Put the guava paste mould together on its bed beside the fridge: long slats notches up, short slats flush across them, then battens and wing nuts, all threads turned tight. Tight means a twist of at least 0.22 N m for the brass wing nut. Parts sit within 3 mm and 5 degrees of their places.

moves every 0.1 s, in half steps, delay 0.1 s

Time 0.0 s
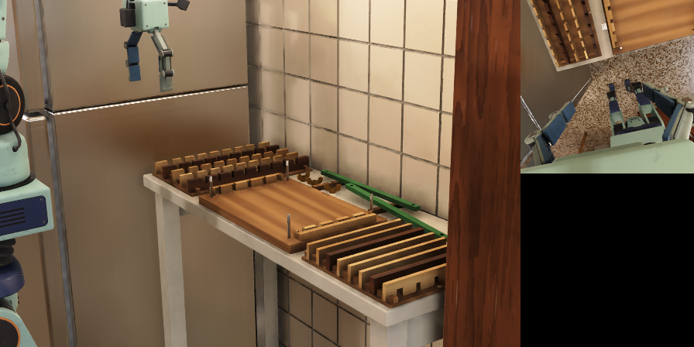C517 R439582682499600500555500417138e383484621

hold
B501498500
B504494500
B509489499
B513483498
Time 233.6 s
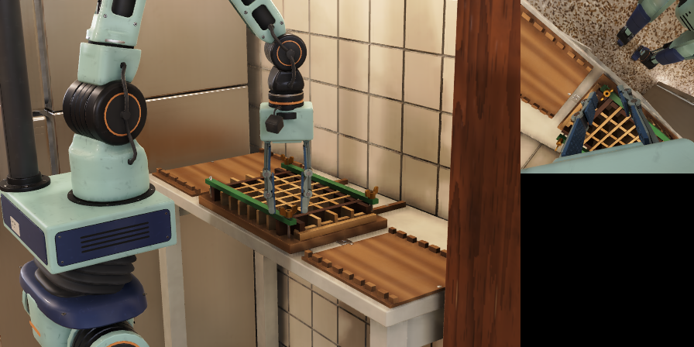C517 R509625616500600499402500481047e455487604

R500500500500390500500
R500500502500390500500
R500498500500388500500
R500498500500390500500
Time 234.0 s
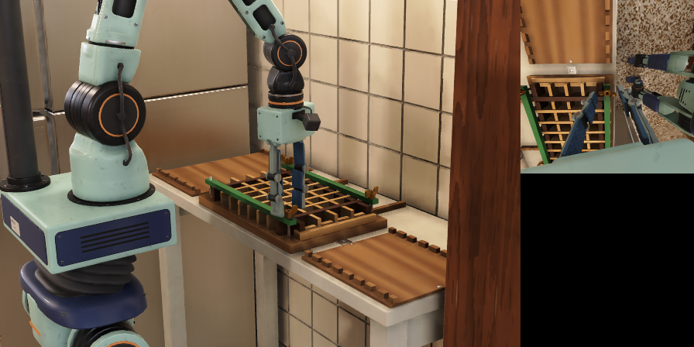C517 R509625616500600500457500410047e455487602

R500500500500388500500
R500500500500390500500
R500500500500388500500
R500498500500388500500
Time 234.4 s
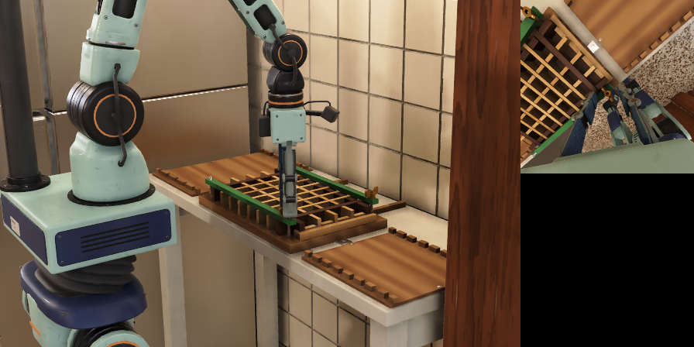C517 R509625616500600500529500404047e456487600

R500498500500390500500
R500500500500388498500
R500500500500390498500
R500500498498388500500
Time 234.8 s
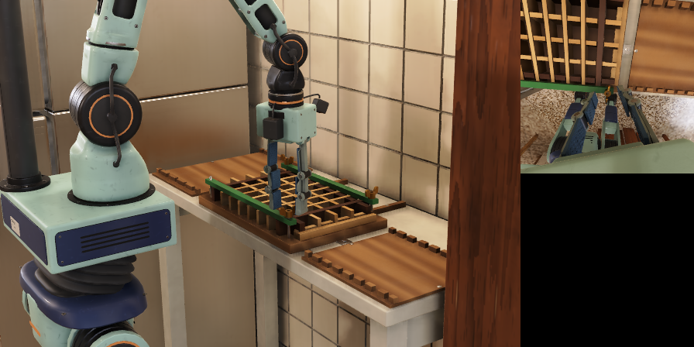C517 R509625616500600501590500457047e456487598

R502500498498390500500
R500500500500388500500
R500500500500388500500
R500500500500390500500
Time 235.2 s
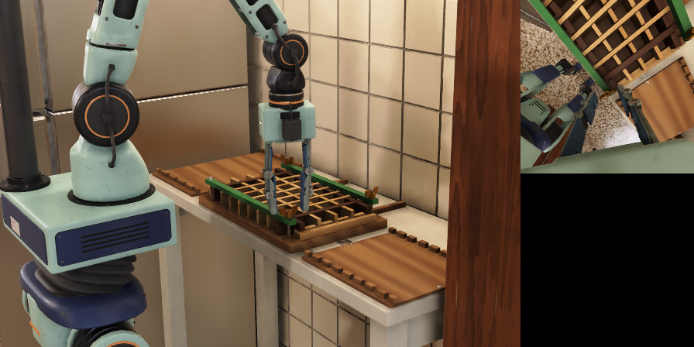C517 R509625616500600501592500538047e457487596

R500500500500388500500
R500498500498388500500
R500498500498390500500
R500500500500396500500
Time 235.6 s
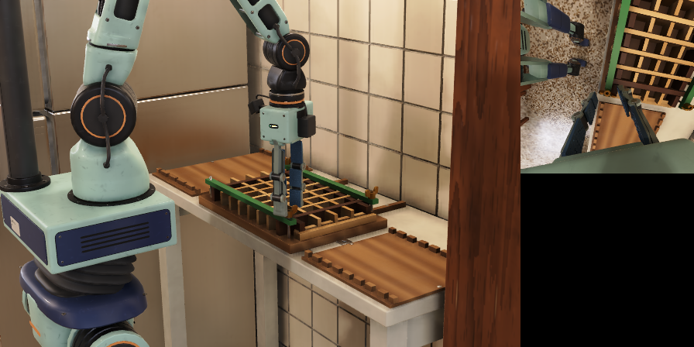C517 R509625616499600500534500594047e458487594

R500500498500434500500
R500500500
hold
R500500500500500500500
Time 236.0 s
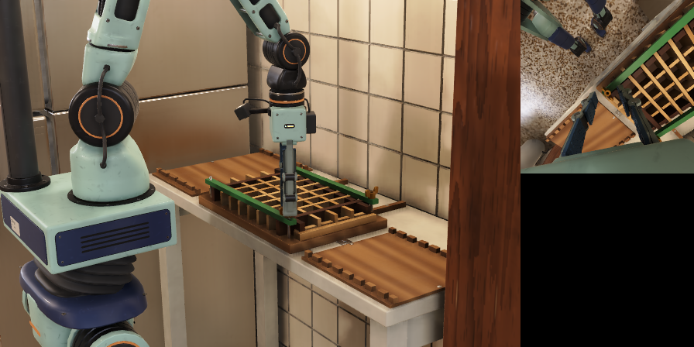C517 R509625616499600500495500600047e458487594

hold
hold
R500500500500500500460
R500500500500500500460
R500500500500500500460
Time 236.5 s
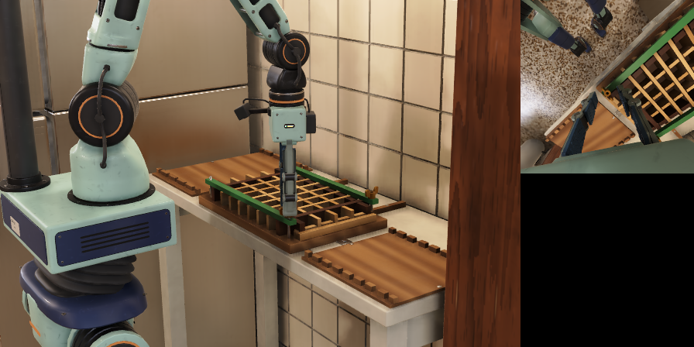C517 R509625616499600500494500600041e458487594

R500500500500500500464
hold
hold
hold
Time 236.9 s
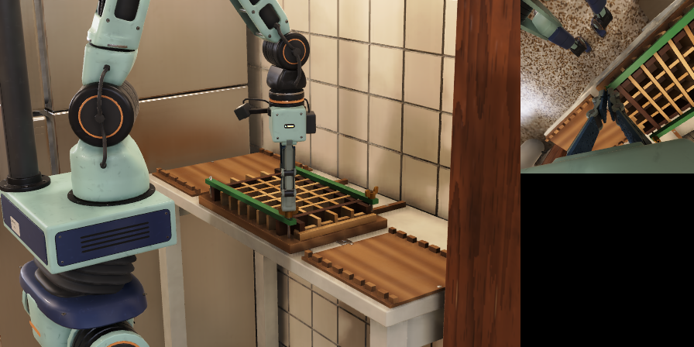C517 R509625616499600500494500600004e458487594

hold
R500500500500508500500
R500500500500544500500
R500500500500582500500
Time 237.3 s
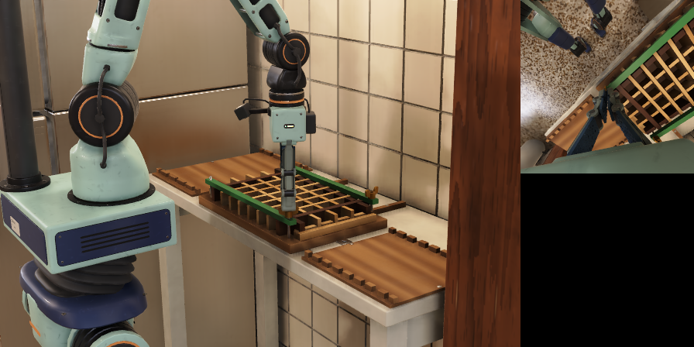C517 R509625616499600500501500600003e458487594

R500500500500600500500
R500500500502604500500
R500500500502604500500
R500500500500604500500
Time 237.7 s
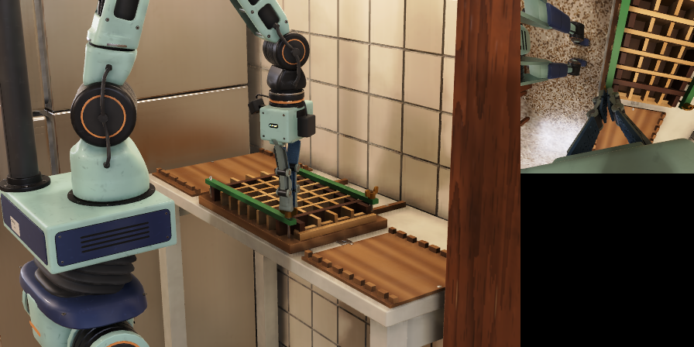C517 R509625616500600501575500566003e457487596

R500500500500604500500
R500500500500604500500
R500500500500604500500
R500500500502604500500
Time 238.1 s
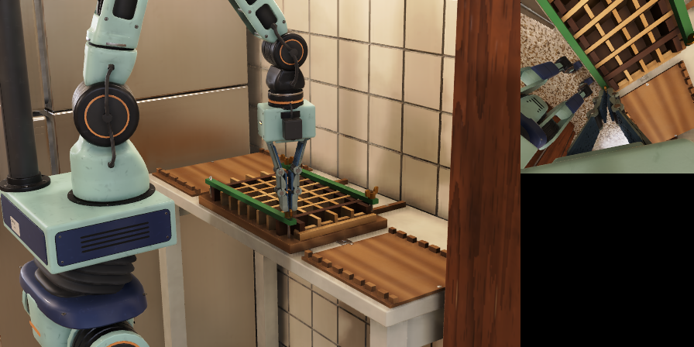C517 R509625616500600500600500504003e456487597

R500500500502604500500
R500500500502604500500
R500500500502606500500
R500500500502604500500
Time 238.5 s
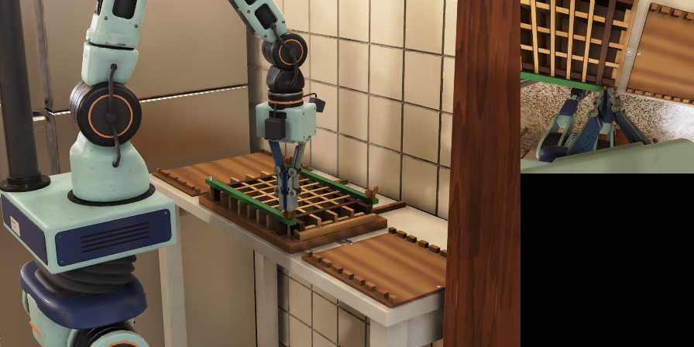C517 R509625616500600500574500433003e456487599

R500500500500604500500
R500500500500602500500
R500502500500604500500
R500502500500606500500
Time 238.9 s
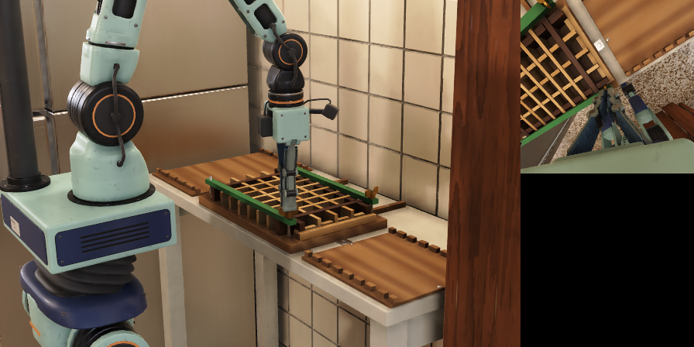C517 R509625616500600500495500400003e455487601

R500502500500606500500
R500502500502604500500
R500502502500604500500
R500502502500604500500
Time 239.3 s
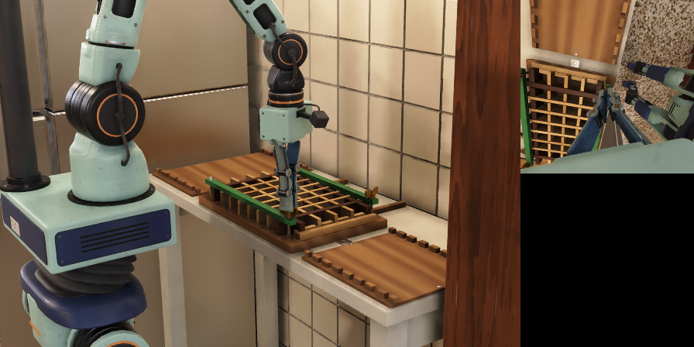C517 R509625616500600500433500426003e455487603

R500502502500604500500
R500502502500604500500
R500502502500604500500
R498502502500606500500
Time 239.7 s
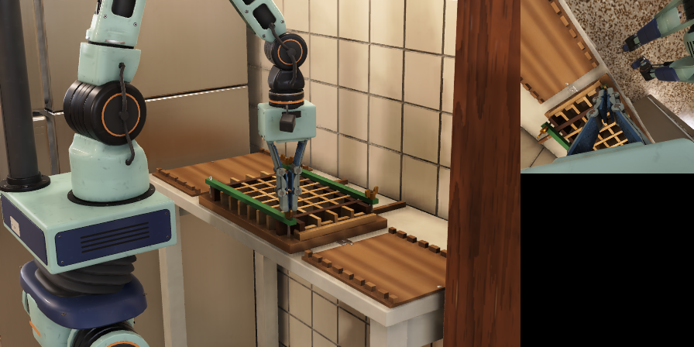C517 R509625616499600499400499494003e454487605

R498502502500606500500
R498502502500604500500
R498502502500602500500
R498502502502596500500
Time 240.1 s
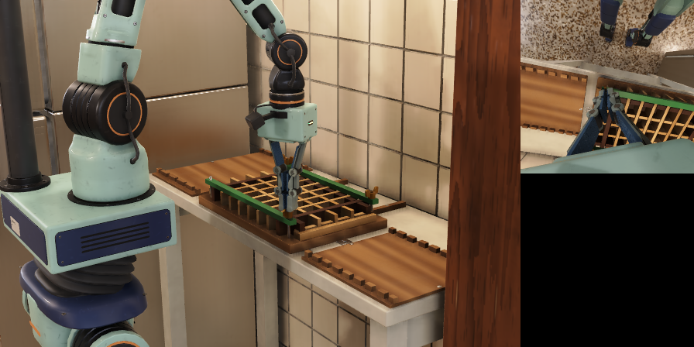C517 R509625616499600499425500567003e454487607

R498502502502562500500
hold
hold
hold
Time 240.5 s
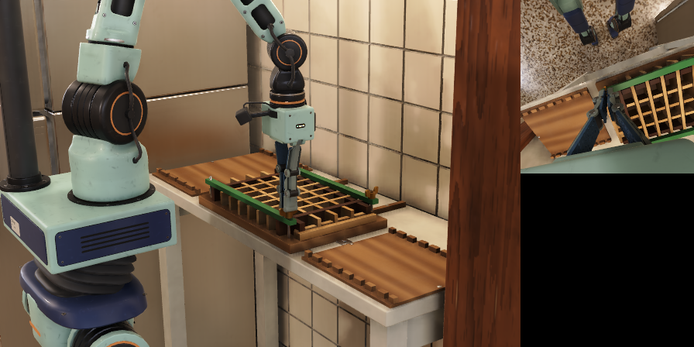C517 R509625616499600500455500589003e454488608

R498502502500500500540
R498502502500500500540
R498502502500498500540
R500500500500498500536
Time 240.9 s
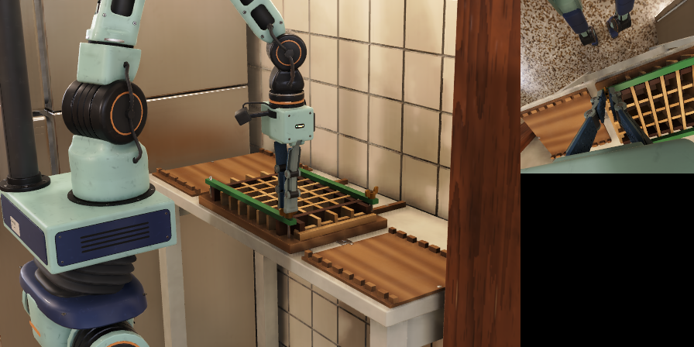C517 R509625616499600499455500589030e454488609

hold
hold
hold
hold
R500500500500474500500
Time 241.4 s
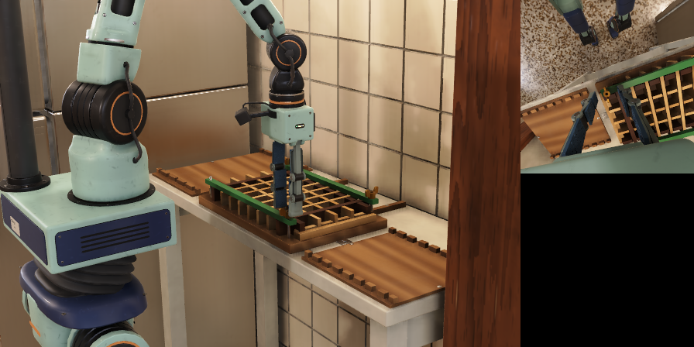C517 R509625616499600500455500589047e454488609

R500500500500430500500
R500500500500400498500
R500500500500392498500
R500500500500390500500
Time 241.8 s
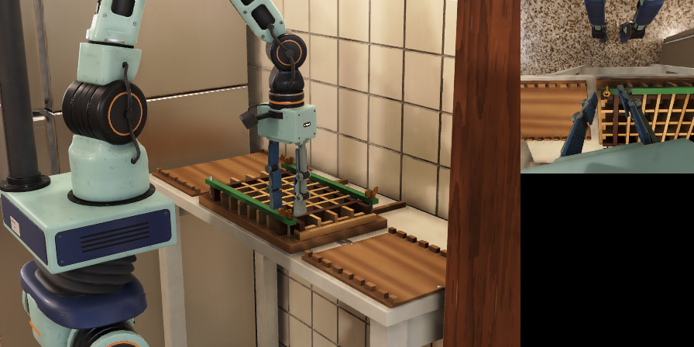C517 R509625616500600499415500552047e454487606

R502500500500390500500
R502500498500388500500
R500500498500388500500
R498500500500388500500
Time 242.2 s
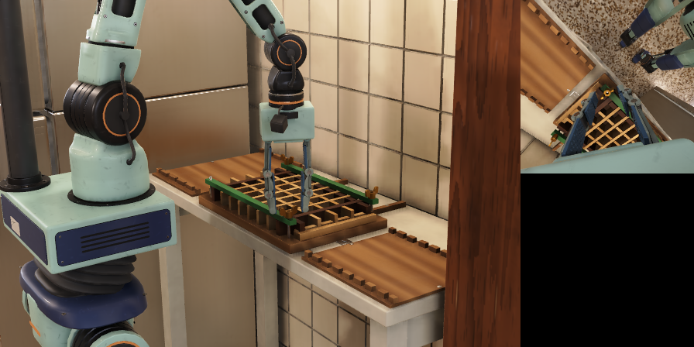C517 R509625616500600500408500462047e455487603

R500500500500388500500
R500500500500388500500
R500500500500390500500
R500500500500390500500
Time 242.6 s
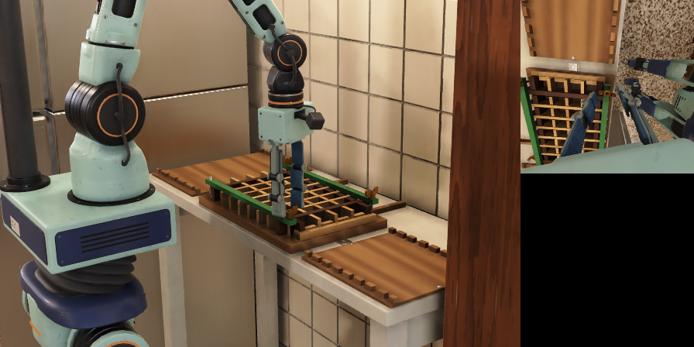C517 R509625616500600500457500410047e455487601

R500500500500390500500
R502500500500388498500
R500500500500388498500
R500500500498388500500
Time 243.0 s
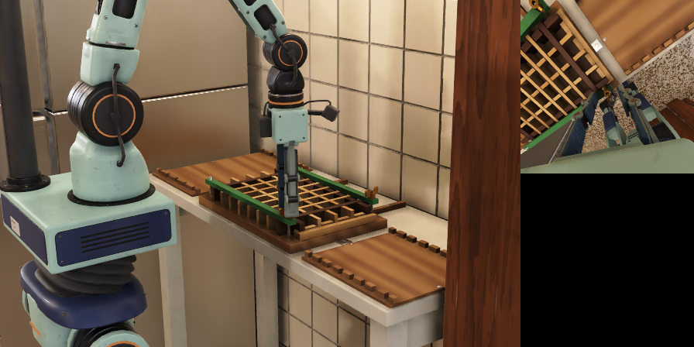C517 R509625616500600501538500408047e456487599

R500500500498390500500
R500500500500388500500
R500500500500390500500
R502500500500390500500
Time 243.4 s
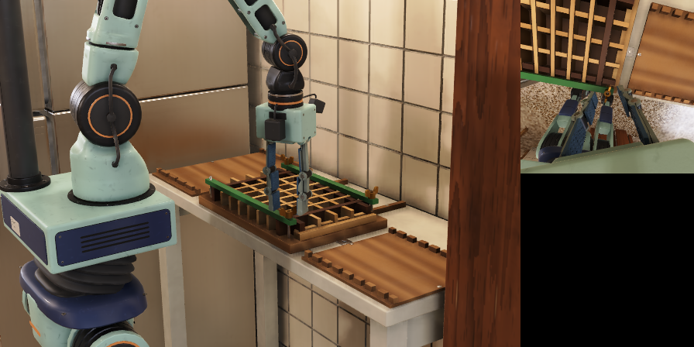C517 R509625616500600501597500477047e457487597

R500500500498388500500
R500500500498388500500
R498500500500388500500
R500500500500388500500
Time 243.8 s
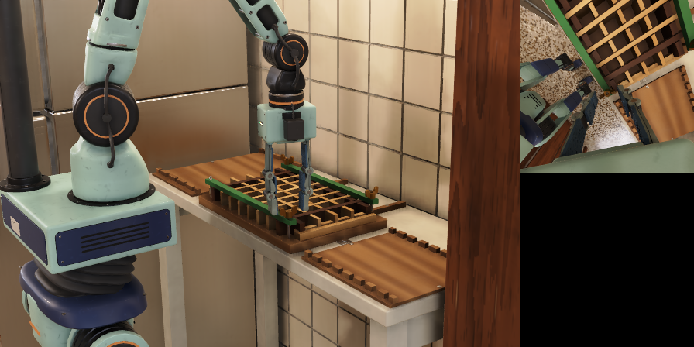C517 R509625616499600500582500557047e458487596

R500500498500388500500
R500500500500388500500
R500500500500388500500
R500500500500414500500
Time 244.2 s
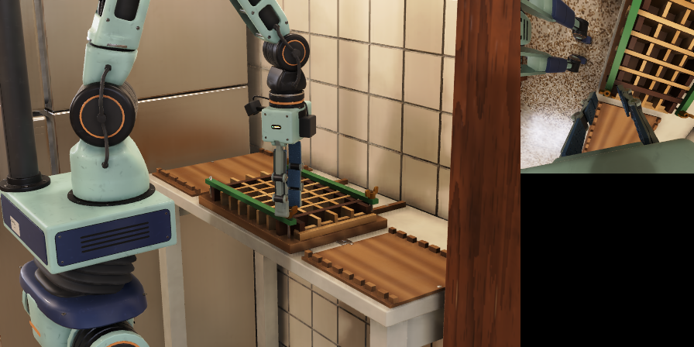C517 R509625616499600500523500597047e458487594

R500500500500458500500
hold
hold
R500500500500500500460
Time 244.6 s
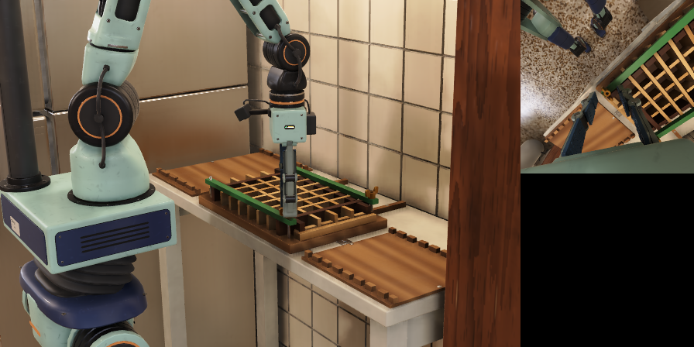C517 R509625616499600500494500600047e459487593

R500500500500500500460
R500500500500500500460
R500500500500502500463
hold
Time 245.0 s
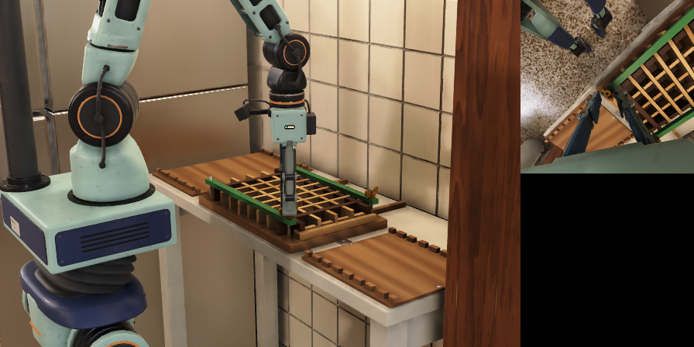C517 R509625616499600500494500600017e459487593

hold
hold
hold
R500498500500506500500
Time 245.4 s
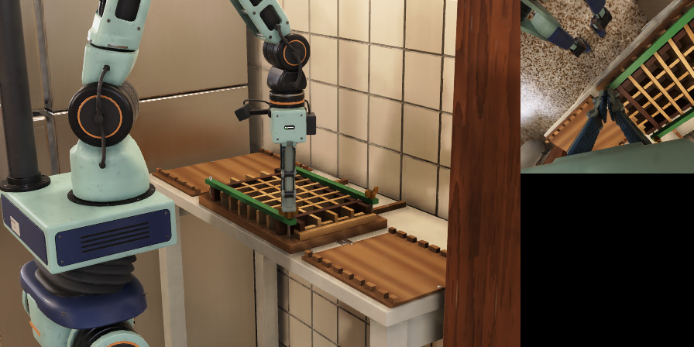C517 R509625616499600500495500600003e459487593

R500498500500546500500
R500498500500588500500
R500498500500606500500
R500498500500612500500
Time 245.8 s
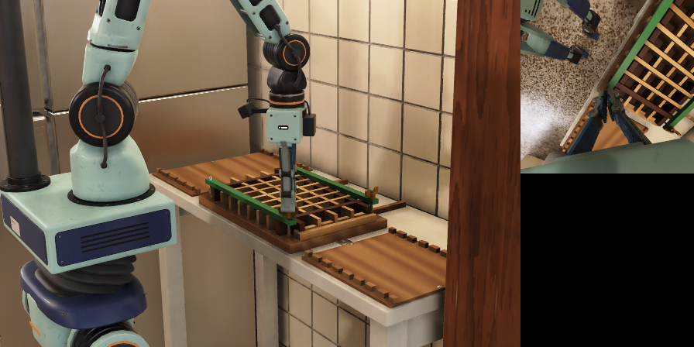C517 R509625616499600500547500588003e458487595

R500498500500612500500
R500498500500612500500
R500498500500612500500
R500498500500612500500
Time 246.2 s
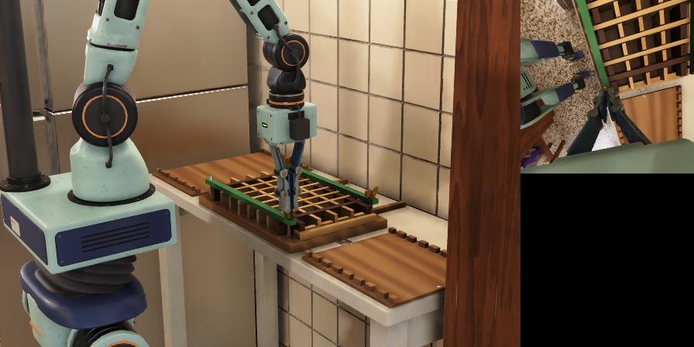C517 R509625616499600500594501534003e457487597

R500498500500612500500
R500498500502610500500
R500498500502610500500
R500498500500612500500
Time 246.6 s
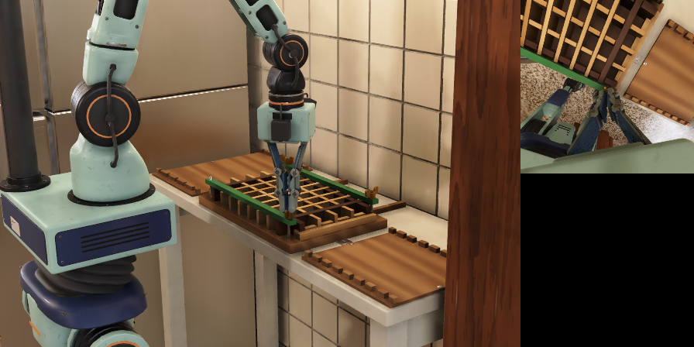C517 R509625616499600500583501444003e457487598

R500498500500614498500
R500498500500610500500
R500498500502612500500
R500498500502612500500
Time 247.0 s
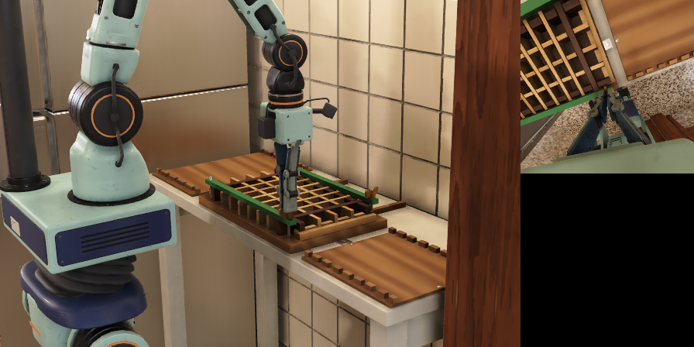C517 R509625616500600500524500403003e456487600

R500498500500610500500
R500498500500612500500
R500498500500612500500
R500498500500612500500
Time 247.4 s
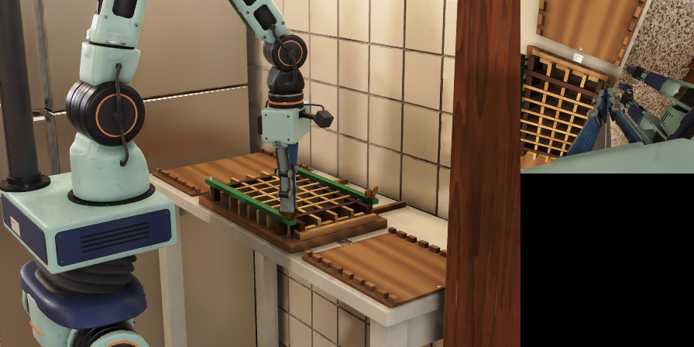C517 R509625616500600500444500417003e455487602

R500498500500610500500
R500498500500612500500
R500498500500612500500
R498498502500610500500
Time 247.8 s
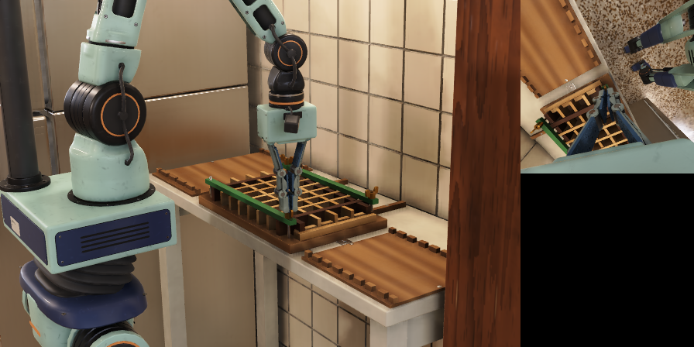C517 R509625616499600499400499497003e455487605

R498498502500612500500
R498498502500612500500
R498498502500610500500
R498498502500604500500
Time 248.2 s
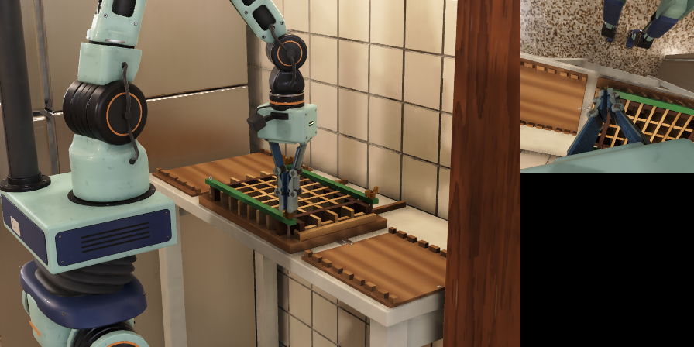C517 R509625616499600499424500565003e454487607

R498498502500564500500
R498498502502524500500
hold
hold
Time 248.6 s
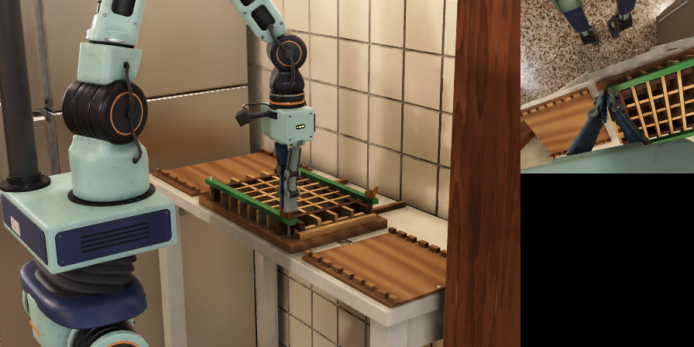C517 R509625616499600500455500589003e454488608

R498498502500498500540
R498498502500498500540
R498498502500498500540
R500500500500498500535
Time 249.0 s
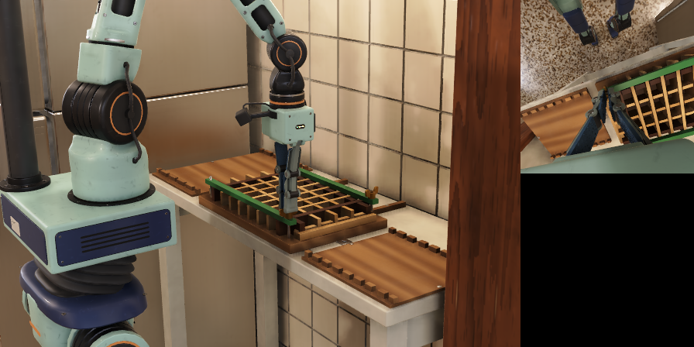C517 R509625616499600500455500589025e454487608

hold
hold
R500500500500492500500
R500500500500454500500
